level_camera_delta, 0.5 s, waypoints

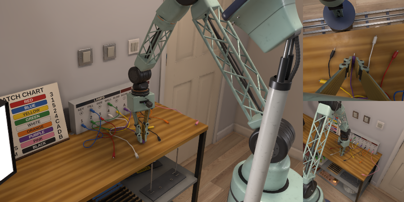R -20 818 1286, 6 99 -11, -88 0 -48, 12. Camera 849, 2 43 90, 100 -4 0

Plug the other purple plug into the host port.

R507428551500575500488
